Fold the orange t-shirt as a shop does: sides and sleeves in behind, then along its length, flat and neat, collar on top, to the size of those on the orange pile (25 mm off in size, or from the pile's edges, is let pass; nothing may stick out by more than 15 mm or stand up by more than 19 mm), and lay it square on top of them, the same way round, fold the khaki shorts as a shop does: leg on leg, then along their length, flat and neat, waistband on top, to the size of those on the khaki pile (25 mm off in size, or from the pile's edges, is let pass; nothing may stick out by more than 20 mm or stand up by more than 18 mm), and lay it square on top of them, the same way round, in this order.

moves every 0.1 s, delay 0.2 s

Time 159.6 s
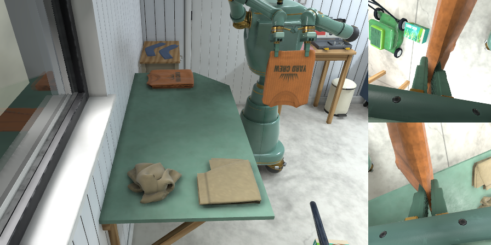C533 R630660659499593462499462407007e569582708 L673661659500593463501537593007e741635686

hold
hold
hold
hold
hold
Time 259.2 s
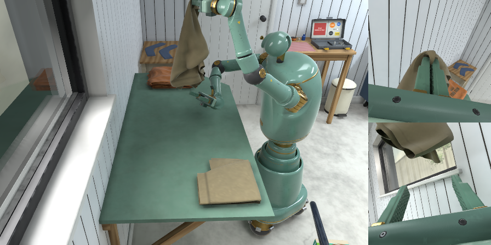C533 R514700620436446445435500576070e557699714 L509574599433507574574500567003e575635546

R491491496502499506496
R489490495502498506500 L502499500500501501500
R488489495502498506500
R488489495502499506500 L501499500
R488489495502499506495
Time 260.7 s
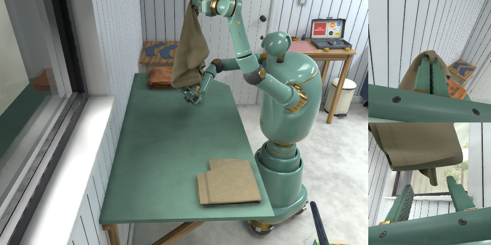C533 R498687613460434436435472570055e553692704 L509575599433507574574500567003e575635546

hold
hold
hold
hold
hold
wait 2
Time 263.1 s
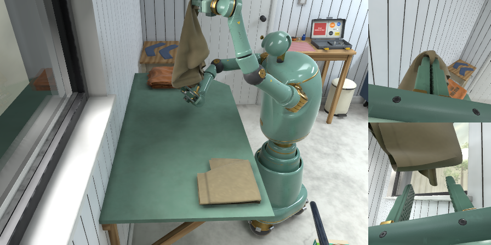C533 R497687613460434436435472570052e553692704 L509575599433507574574500567003e575635546

R494489491501500500496e498498493
R494489491e499499494
R494490492500500500497e499499493
R496491494500500500500e499499494
R498494495501500500489e499499496
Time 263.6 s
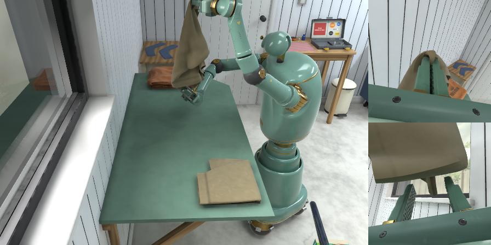C533 R494682608460434436435471570045e553691700 L509575599433507574574500567003e575635546

R499496497e500500498
R500497498500500500489
R500498499
hold
hold
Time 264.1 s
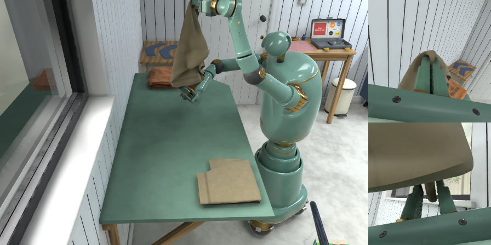C533 R493679606460435436435471570023e552691698 L509575599433507574574500567003e575635546

R501499500500500500488
hold
R500498500500500500495
R500498500500500500495
hold
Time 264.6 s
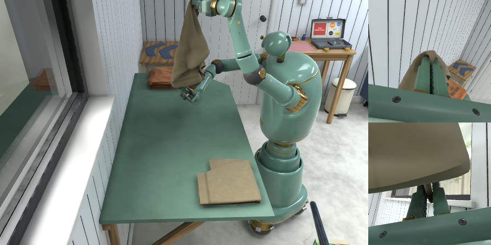C533 R493679606460435436435471570011e552691698 L509575599433507574574500567003e575635546

hold
hold
hold
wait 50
Re501507502
Re503518504
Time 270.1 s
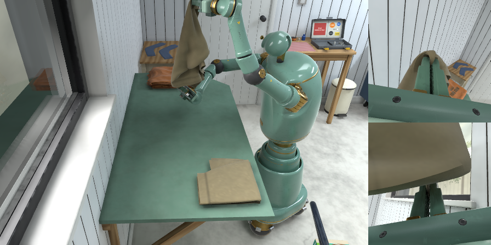C533 R492679606460435436434471570004e552691698 L509575599433507574574500567003e575635546

R501499500e505525505
Re506527503
R502499500e507527501
R502499501500500501500e508527499
R501498501e509526497
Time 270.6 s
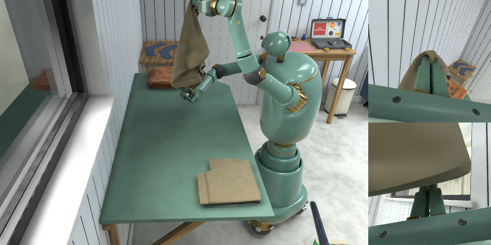C533 R492679605460435436434471570004e554700699 L509575599433507574574500567003e575635546

Re509524496
R502500503502501501500 L501500498
R503500507506503502500e504505513 L500501496
R504499510508504502500 L500502494500500500500
R505500512509504502500 L500503493
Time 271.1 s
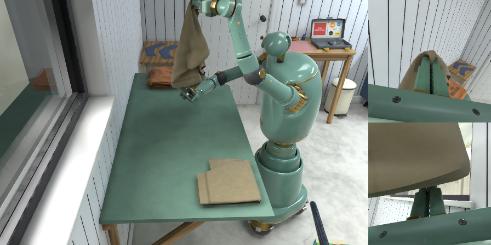C533 R493679606460436435435470570004e558712699 L509575598433507574574500567003e575635546

R505499512509503503500 L500504492500499500500
R505499513508503503500 L500504491
R505499514508504502500 L500505491500500499500
R506498514508504502500 L500507490
R506498514509503503500 L500507489499500500500
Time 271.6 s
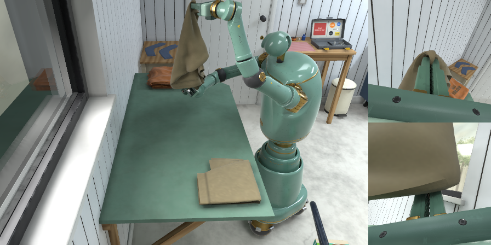C533 R495679613457446428442455568004e560711710 L508578594433508574574500568003e575637543

R506498515509503503500 L499507488
R506497515508504502500 L499508488
R506498514508504502500 L499509489
R505498513508504503500 L500508489500500499500
R505497513509504503500 L500509489
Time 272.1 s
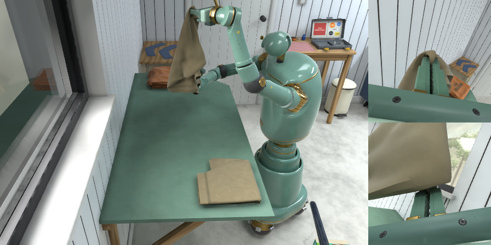C533 R497679621454456423449442564004e563710721 L507582588433509573574500567003e575641538

R505496513510504505500 L500509488499500500500
R506495511511503509500 L500510487499500500500
R506493511512503511500 L500511487499500499500
R506491512513504511500 L499512486
R506488513513504511500 L499513486499500499500e504508487
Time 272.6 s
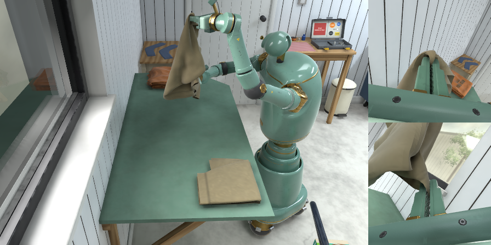C533 R500677628452466419461426554004e567708730 L506588581433511573574500568003e575646533

R506487512513504511500 L500514485e504511487
R506486511513504511500 L501515485499501500500e502511488
R505486512513504510500 L499517485499501499500
R506483511513504511500 L500515486499500499500
R506483510513503511500 L500517486
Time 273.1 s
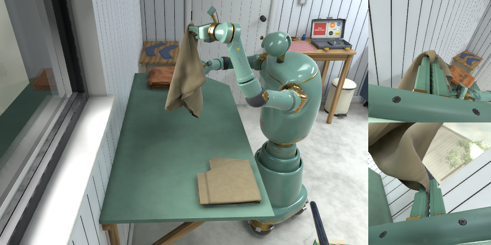C533 R502671635452477416482408536004e569701737 L505597573433514573574500567003e576652527

R505482508513503511500 L499517487499500500500
R505482507513504510500 L499517488499500500500
R505483505513504510500 L500517490499500499500
R505483504512504511500 L500517491499500499500
R505482502512503511500 L500517492
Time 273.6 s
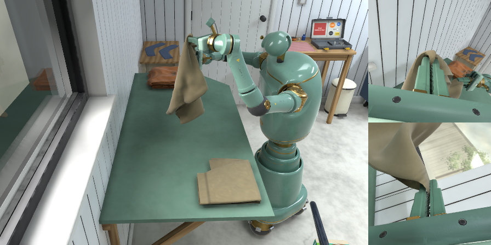C533 R504661639449488415503401512004e571689743 L505607566433516573574500568003e578659521

R504482500512501510500 L499517493
R505482499511500510500 L499517493499500500500
R505481499511501510500 L499517493
R505480499511501510500 L500518494
R505478498511501510500 L499519494500501499500
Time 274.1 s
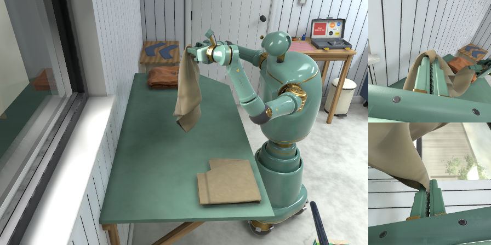C533 R506652640448496415523403490004e572677745 L504617562433518572574500568003e580666516

R505478498511501510500 L499519495
R504478498511500510500e501478496 L499519495
R504478498511500510500 L499519495499500500500
R504477497511501510500 L499519496
R504477497510501510500 L500519496
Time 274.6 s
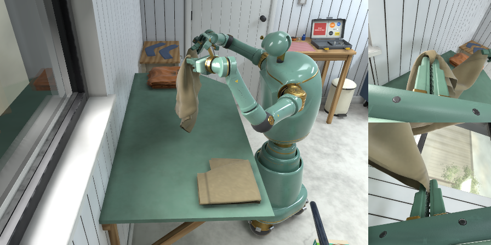C533 R508640639447504415541413471004e572665743 L503628559434519573574500567003e582674513

R504478497510501510500 L500519496500500499500
R503478497511501510500 L500519497
R502478497511501510500 L500520498
R502479496511501510500 L500519499499500500500
R501479496511501510500 L500519499
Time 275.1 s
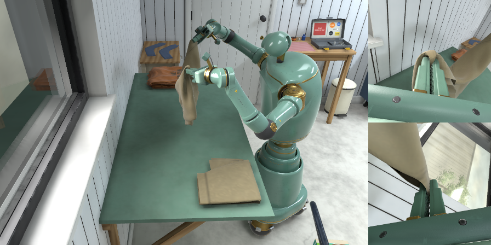C533 R510629637444511418555430454004e572655739 L503639557434520573574499567003e585681510

R501479496510500509500 L501519500
R501479495508499508500 L501520502
R501479493508499508500 L501521505
R501478491508499508500 L501522507
R502477490508498508500 L502523509
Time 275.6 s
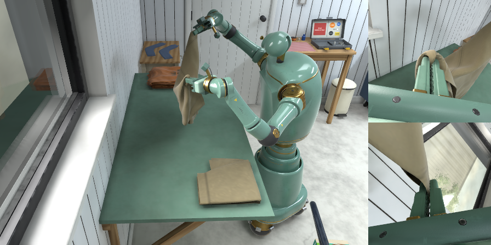C533 R510618634442516420565450443004e572646733 L503650557434521572574500567003e589688508

R502477489508498508500 L502523511
R501478489508499508500 L503522513e509510497
R501479488508499508500 L503522513
R502479488508499508500 L503521513
R501481489508499508500 L502520513
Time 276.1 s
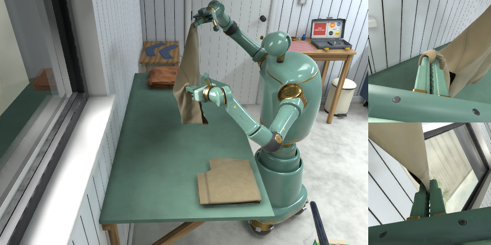C533 R510606628442520421573470439004e572637723 L503663563434520572574500567003e593696506

R501483490508498508500 L502518513
R501485491508498509500 L502516512
R501487492507499509500 L502513510
R501490494507499508500 L502510508
R501493496505499505500 L502505505
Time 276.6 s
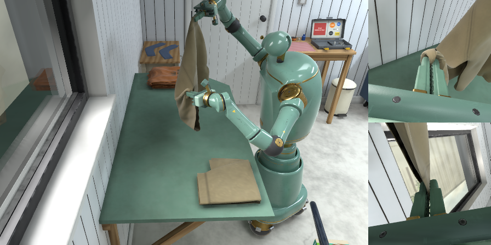C533 R510597622441524423578492438004e573630713 L504673570434520572574500567003e596701506

R501497499502500502500
hold
hold
hold
hold
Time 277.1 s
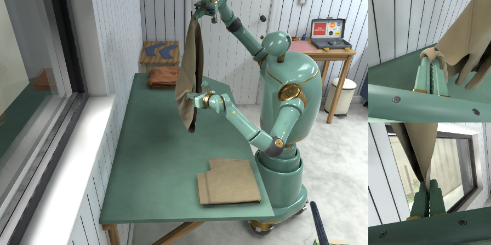C533 R510595621440525424579500438004e574628709 L505676571434520572574500567003e596703506

hold
hold
hold
hold
hold
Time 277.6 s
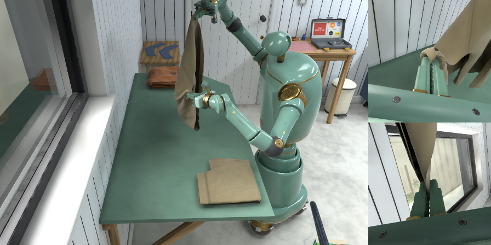C533 R510595621440525424579500438004e574628709 L504676571434521572574500567003e596703506

L501501500500500500517
L502502499500500500537
L503501498
L504500497500500500507
L506500493
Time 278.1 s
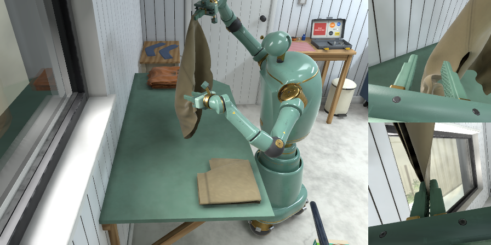C533 R510595621440525424579500438004e574628709 L505676571434521572574500567040e597703506

L509499487500500500507
L513498481
L517498477500500500506
L518498477
L518498478500500500503
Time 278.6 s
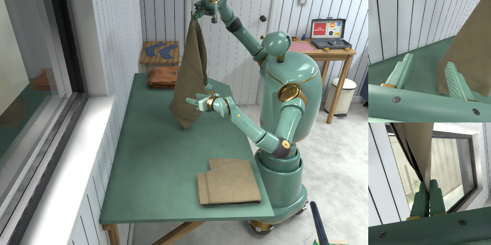C533 R510595621440525424579500438004e574628709 L510676564434521572574500567059e602702503

L517498479500499500500
L517497481500498500500
L517497482500497500500
L518497483500497500505
L517496485500498500500
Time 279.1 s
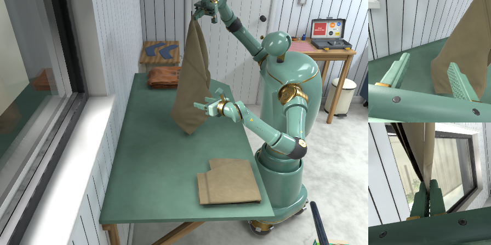C533 R510595621440525424579500438004e574628709 L519675552432521571572500569063e617697497

L515496487500498500500
L512497490499498500500
L510498492499498500500e509506500
L506498495500498500500
L502499499500499500503
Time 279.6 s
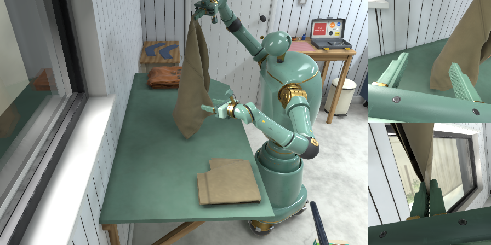C533 R510595621440525424579500438004e574628709 L527673545429521567569500573068e628695495

hold
hold
hold
hold
hold
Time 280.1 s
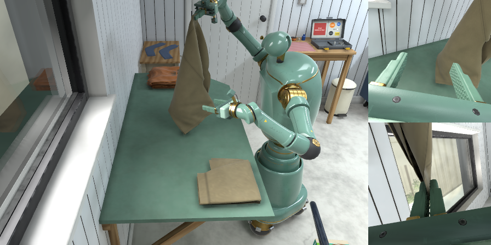C533 R510595621440525424579500438004e574628709 L527673544428521566568500574071e629696495

hold
hold
hold
hold
hold
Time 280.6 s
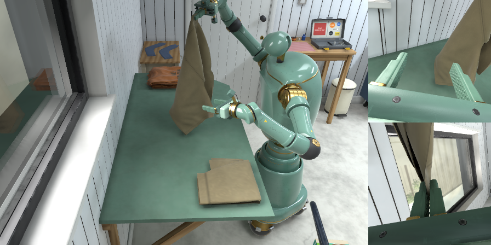C533 R510595621440525424579500438004e574628709 L527673544428521566568500574071e629696495

hold
hold
hold
hold
hold
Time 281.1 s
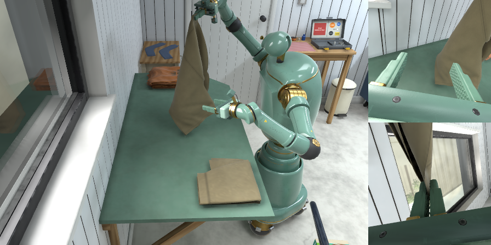C533 R510595621440525424579500438004e574628709 L527673544428521566568500574071e629696495

hold
hold
hold
hold
hold
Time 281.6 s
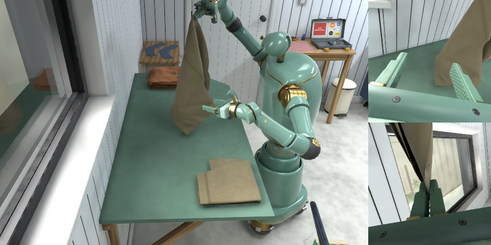C533 R510595621440525424579500438004e574628709 L527673544428521566568500574071e629696495

hold
hold
hold
hold
hold
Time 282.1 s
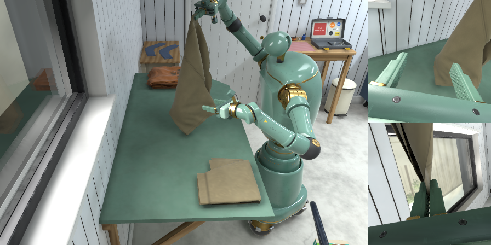C533 R510595621440525424579500438004e574628709 L527673544428521566568500574071e629696495

hold
hold
hold
hold
hold
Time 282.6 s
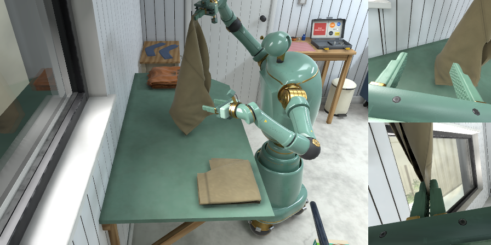C533 R510595621440525424579500438004e574628709 L527673544428521566568500574071e629696495

hold
hold
hold
hold
hold
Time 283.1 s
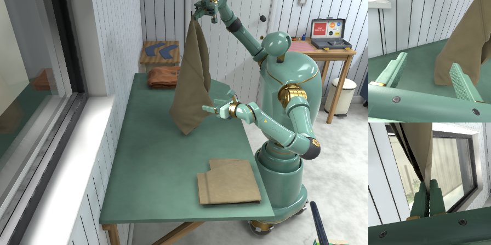C533 R510595621440525424579500438004e574628709 L527673544428521566568500574071e629696495

hold
hold
hold
hold
hold
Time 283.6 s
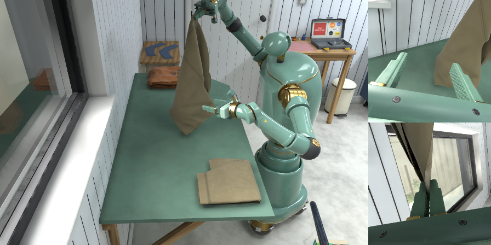C533 R510595621440525424579500438004e574628709 L527673544428521566568500574071e629696495

hold
hold
hold
hold
hold
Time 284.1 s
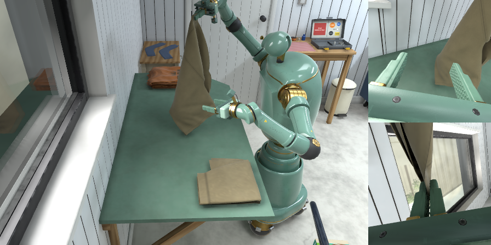C533 R510595621440525424579500438004e574628709 L527673544428521566568500574071e629696495

hold
hold
hold
hold
hold
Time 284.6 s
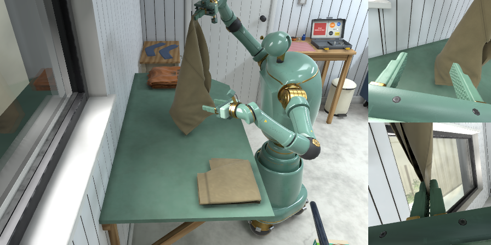C533 R510595621440525424579500438004e574628709 L527673544428521566568500574071e629696495

hold
hold
L501500500
R501500500
Re502496503 Le501498501
Re502494505 Le502496501
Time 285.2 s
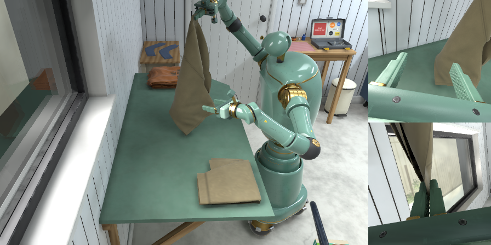C533 R510595621440525424579500438004e574628709 L528673544428521566568500574071e629696495

Re501494506 L501500500e503495502
Re500494506 Le503495502
R499500501e501493506 Le503494502
Re501492507 Le504493503
R501500500e501491507 L500500500e504492503
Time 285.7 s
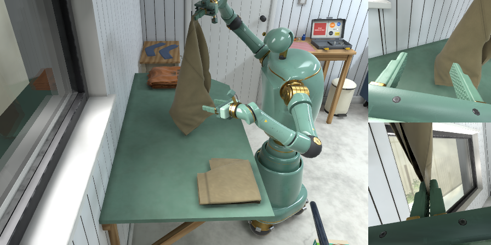C533 R510595621440525424579500438004e575625711 L528673544428521566568500574071e631694495

Re502490507 Le504492504
Re502490507 Le504493504
Re502489507 Le504492504
Re502489507 Le504492505
Re502489507 L500499500e504492506
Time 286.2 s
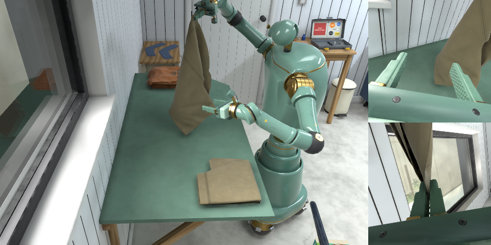C533 R510596621440525424579500438004e575620715 L528674544428521566568500573071e633690497

R502499501e502488507 Le503492506
Re503488506 Le504492506
Re502489505 Le504492506
Re502489505 Le503492506
R501498500e502488505 Le503492506
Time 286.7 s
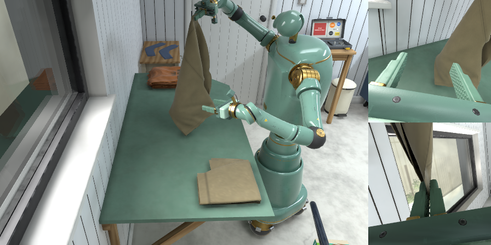C533 R510596621440525424579500438004e577614718 L528674544428521566568500573071e635686500

Re502488504 L500499500e503492507
Re502488505 Le503491507
Re502488505 L501499500e503491507
R502499500e502490504 Le503492506
R502498500e501492503 L500499500e502494505
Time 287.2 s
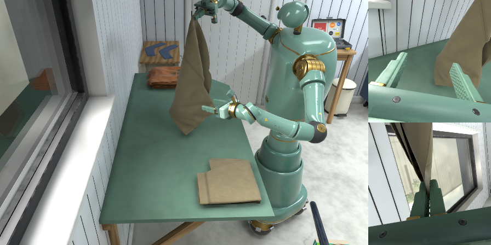C533 R510595621440525424579500438004e578607721 L527673544428521566568500573071e636682504

Re501494502 Le501495504
Re501495502 Le501496503
L501499500
Re501497501 L501498500e501497501
hold
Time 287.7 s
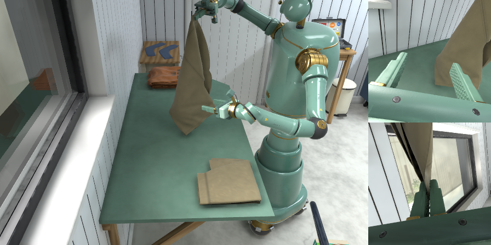C533 R510595621440525424579500438004e578603722 L527673544428521566568500573071e637679507

hold
hold
hold
hold
hold
L501499500
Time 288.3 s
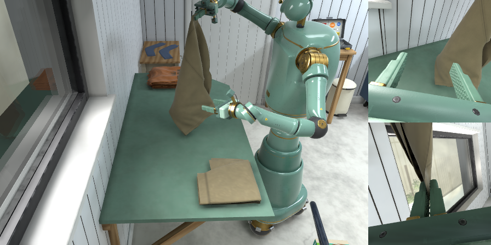C533 R510595621440525424579500438004e578602722 L528673544428521566568500573071e637678507

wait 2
R500498501500501500500 L502499504
R499497502500504500500 L504499508501499500500
R499496502500505501500 L505499510
R499496502499505501500 L505498511500499500500
R498496502499505500500 L505499513
R498496502500505500500 L505499514500499500500
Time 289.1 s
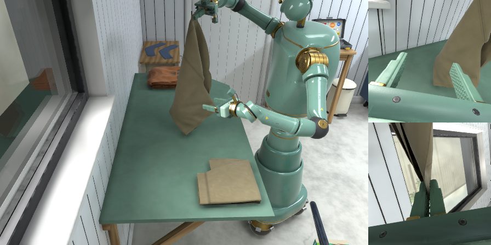C533 R510595621437525427576500435004e579601722 L529673547428521566567499574071e639678507

R498495502500505500500 L506499515
R499495502500505500500 L507499517500499500500
R499495502500505500500 L506498518
R498496502500505500500 L506498518500499500500
R497496503500505501500 L506499518
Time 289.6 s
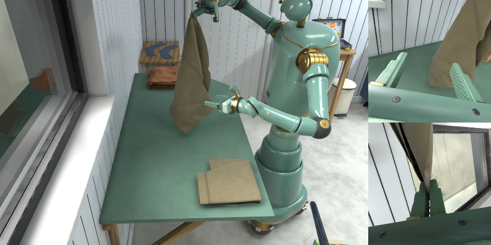C533 R508593622430525433569500428004e580598721 L531673555426521564566500575071e641678507

R498496503500505501500 L506499518
R499496502500505500500 L505498518500499500500
R498496502500505500500 L504498517
R498496502500506500500 L504498517500499500500
R498496502500507500500 L504498518501498501500
